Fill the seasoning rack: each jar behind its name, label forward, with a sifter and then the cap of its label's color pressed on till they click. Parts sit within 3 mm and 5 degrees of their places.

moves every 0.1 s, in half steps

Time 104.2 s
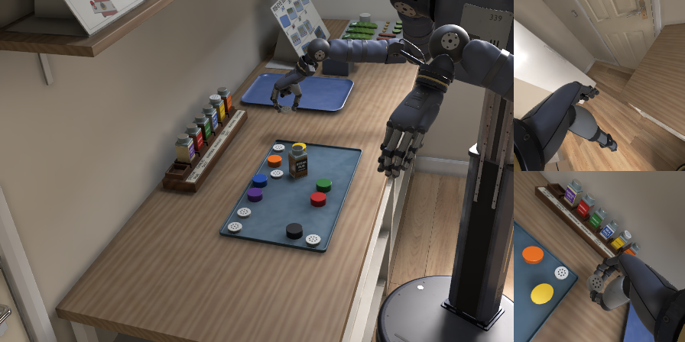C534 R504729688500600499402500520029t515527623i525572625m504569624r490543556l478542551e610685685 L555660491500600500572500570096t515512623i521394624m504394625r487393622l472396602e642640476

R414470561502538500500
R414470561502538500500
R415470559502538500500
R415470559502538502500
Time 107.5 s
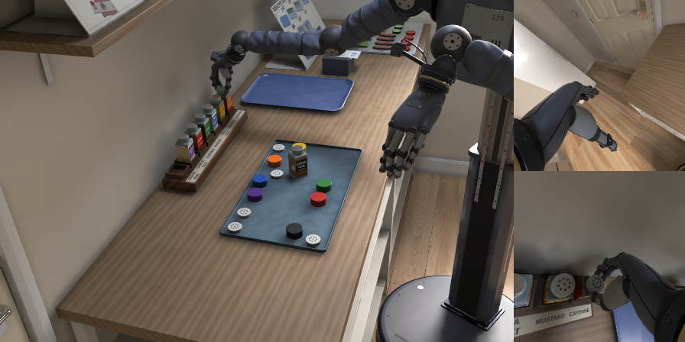C534 R451727726498600501434498575029t515526623i524571625m505568624r490543556l478542550e543672680 L556660491500600500572500570096t515512623i521394624m504394625r487393622l472396602e642640476

Rt505542480i497478493
hold
hold
R502516500t503523493i499488498m500491497
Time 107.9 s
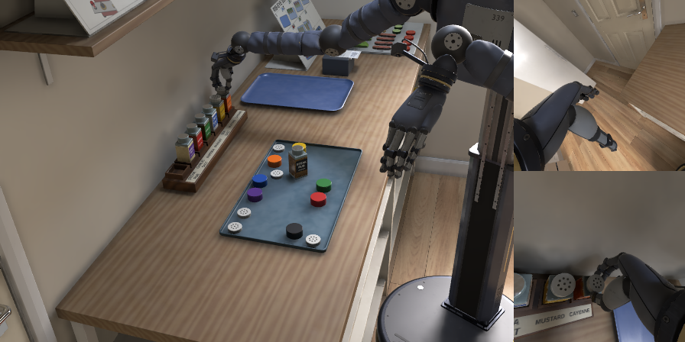C534 R451728726498600501434498575029t515526623i524572625m505568623r490543556l478542550e543672680 L556660491500600500572500570096t515512623i521394624m504394625r487393622l472396602e642640476

R502500500t501500500i501500500m500499500
R500500500t500498500i500501500m500501500
R502500500t500497500i499502500m500502500
R504498497t500498500i499504500m500504500
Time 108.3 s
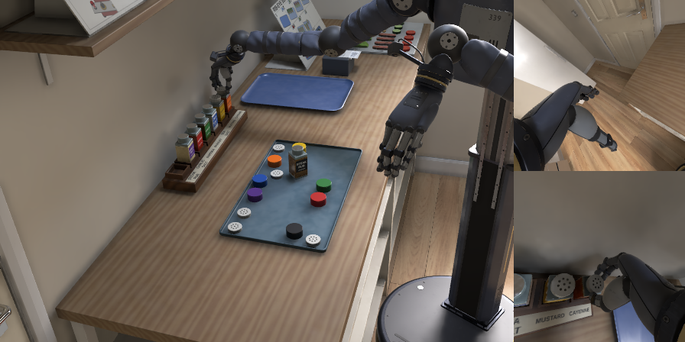C534 R451727726500600500434500575035t515523623i524574625m505571624r490543556l478542550e544673681 L555660491500600500572500570096t515512623i521394624m504394625r487393622l472396602e642640476

R502494498t500491500i500508500m500508500r500499502l500499501
R500480500t500492501i500508500m501509501r500496504l500499503
R499466496i500504500r500499505l501498506
R503464471500498500500i500499500m501502501r500499503l501499504e518506511
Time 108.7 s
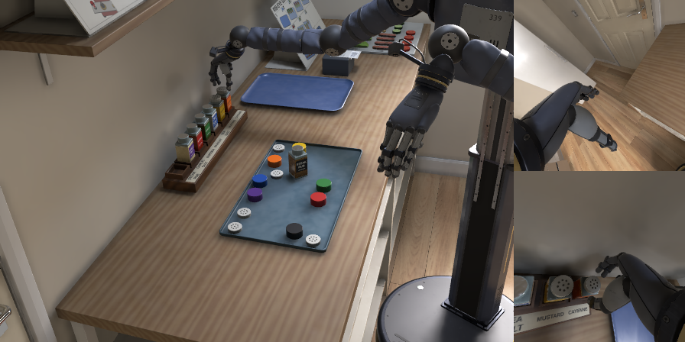C534 R451722724500600500434500575051t515515624i524582625m506580625r490541560l478540555e544672682 L555660491500600500572500570096t515512623i521394624m504394625r487393622l472396602e642640476

R509468441500494500500i500497500r500501505
R515474418500492500500l500500502
R518478403500492500500
R521484398500492498500r500500502
